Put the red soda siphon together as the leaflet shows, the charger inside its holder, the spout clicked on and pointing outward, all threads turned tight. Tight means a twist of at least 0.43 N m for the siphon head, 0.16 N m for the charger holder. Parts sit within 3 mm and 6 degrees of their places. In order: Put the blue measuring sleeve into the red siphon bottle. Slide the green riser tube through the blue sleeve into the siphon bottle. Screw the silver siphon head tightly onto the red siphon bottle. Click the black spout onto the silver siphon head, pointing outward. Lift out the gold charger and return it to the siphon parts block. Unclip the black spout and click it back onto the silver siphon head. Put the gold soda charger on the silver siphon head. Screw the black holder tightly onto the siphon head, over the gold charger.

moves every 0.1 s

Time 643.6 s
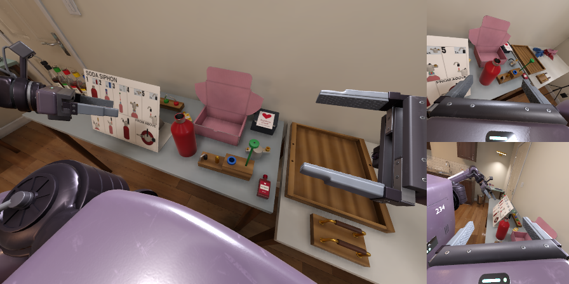C551 R537534289413517546539469587110e624573204 L433561333575553539561467428110e386558238

R500500498 L500499499
R500498499 L500497499
R500493499e500493500 L500493498e500494500
R500486499e500486499 L500487498e500487499
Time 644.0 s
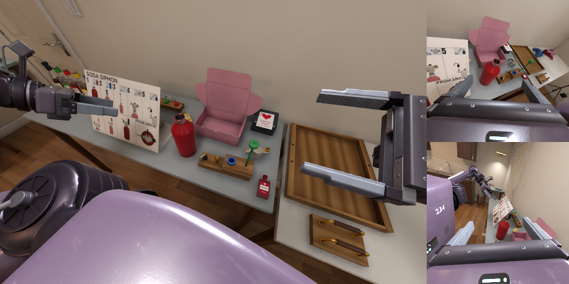C551 R537534289413517546539470587110e624573204 L433560333575553539561467428110e386558238

R500480498e500481500 L500481499e500481500
R500476498e500479502 L500476499e499478501
R500473498e501477503 L500472499e499476502
R500476499e501478502 L500476498e499478501
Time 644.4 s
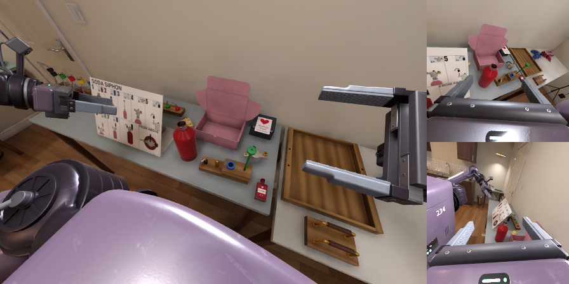C551 R537533289413517546539469587110e624573205 L433559333575553539561467428110e386559238

R500480499e500480500 L500479498e500480500
R500480499e500480499 L500480499e500480500
R500479498e500480500 L500479499e500480500
R501479498e500481500 L500479498e500481500
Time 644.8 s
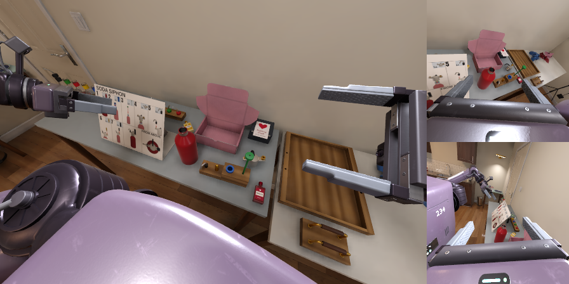C551 R537532289413517546539469587110e624573205 L433559333575553539561467428110e386559238

R501481498e500482500 L501481498e500482500
R500482499e500482500 L501482499e500482500
R500482499e500482500 L500481499e500482500
R500482498e500483500 L500482499e500483500
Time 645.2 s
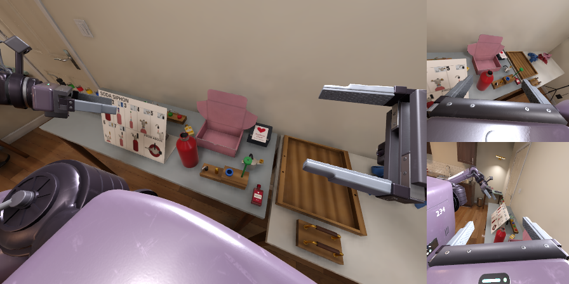C551 R537532289413517546539470587110e624573205 L433559333575553539561467428110e386558238

R500483498e499484499 L500484498e500484500
R500482498e499481499 L500482498e500482500
R500482498e499481498 L500482498e501480499
R500487498e499484496 L500486498e501483498
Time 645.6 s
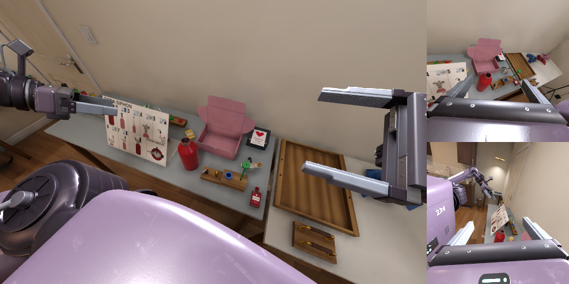C551 R537534289413517546539469587110e624574205 L433560333575553539561467428110e386559238

R500494499e499491497 L500493499e501491499
R500498499
L500499499
hold
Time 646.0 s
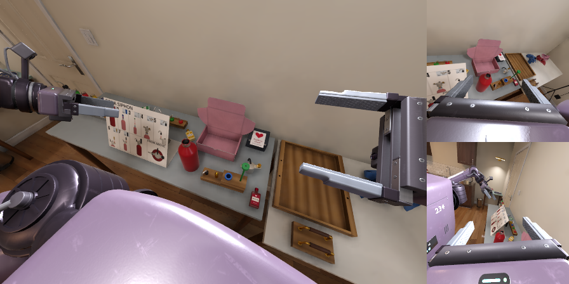C551 R537535289413517546539469587110e624573204 L433561333575553539561467428110e386559238

hold
hold
B500503500
B499510500
B499519500
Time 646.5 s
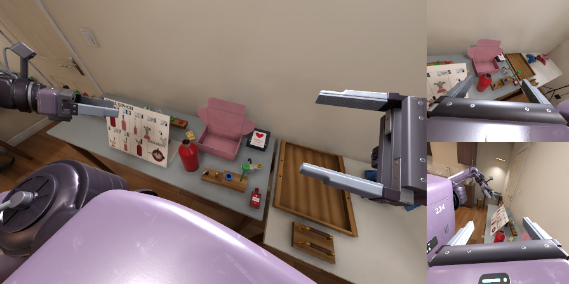C551 R537535289413517546539469587110e622573205 L433561333575553539561467428110e385559238

B498529500
B498537500
B497544501
L497500500 B497550501
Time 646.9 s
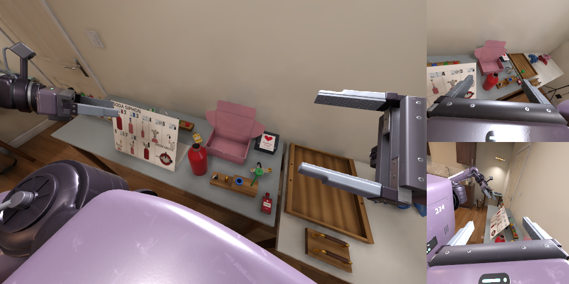C551 R536535289413517546539470587110e621573206 L432561333575553539561467428110e383558239

B496554500
B496557500
B496559501
B497559501
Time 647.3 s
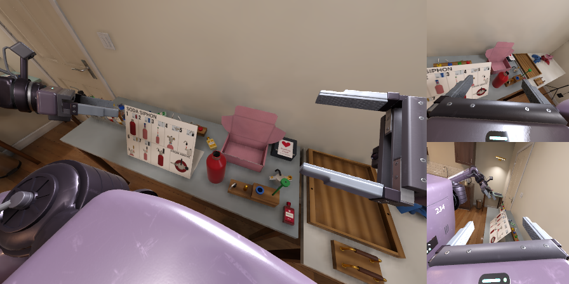C551 R537535289413517546539469587110e624573204 L433561333575553539561467428110e386559238

B497558500
B497555500
B496552501
B497546501
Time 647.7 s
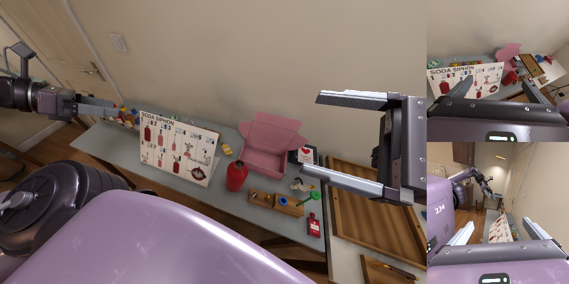C551 R537535289413517546539470587110e622573205 L433561333575553539561467428110e384558238

B497540500
B498532500
B499524500
B499516500
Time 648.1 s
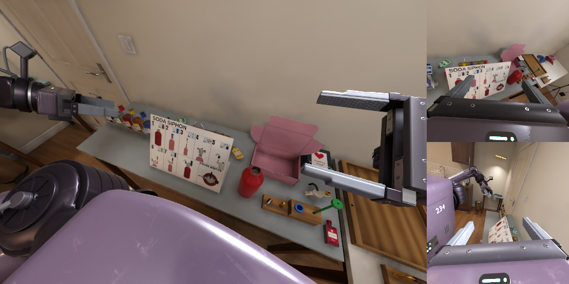C551 R537535288413517546539469587110e624573204 L433561333576553539561467428110e387559238

hold
hold
hold
hold
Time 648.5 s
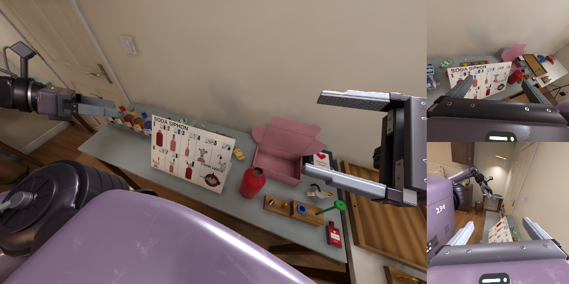C551 R537535289413517546539469587110e624573204 L433561333575553539561467428110e386559238

hold
hold
hold
hold
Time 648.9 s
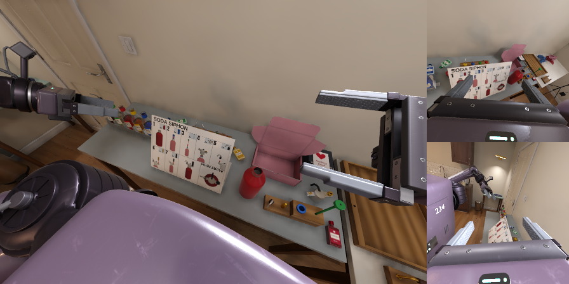C551 R537535289413517546539469587110e624573204 L433561333575553539561467428110e387558237

hold
hold
R507507510494503502460
R513515525487507504460
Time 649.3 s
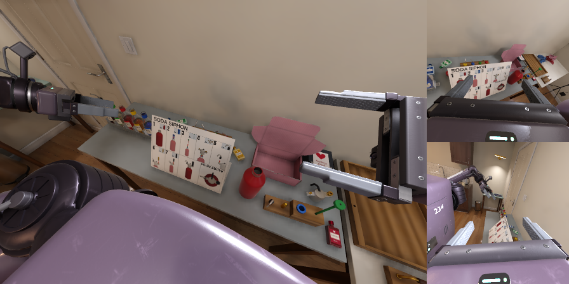C551 R538536291413517547541473587110e624573205 L433561333575553539561467428110e386559238

R519522536481511506460
R522530543476515506500
R522538543471520506461
R520543541468523506500
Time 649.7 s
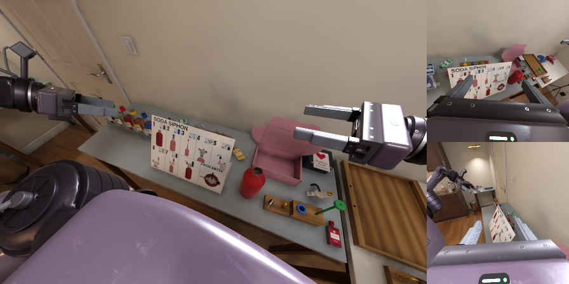C551 R546549309422528556561508579070e624572212 L433561333575553539561467428110e386558238

R517548537467526504500
R515551535467528502500
R514553532469529500500
R514555529471530497500e496485538
